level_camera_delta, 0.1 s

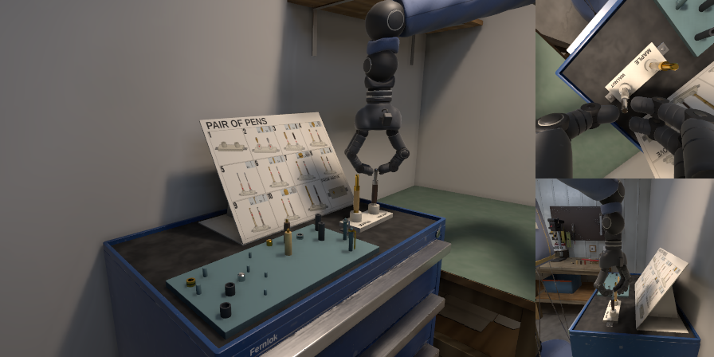R 272 194 849, 0 100 0, -100 0 9, 14, tips 0 -19 159, 15 17 160, -15 17 160. Base. Camera 312, -1 23 97, 100 2 0

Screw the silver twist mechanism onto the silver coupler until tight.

R498501500500453500499t500500500i500500500m500500500 B500500500
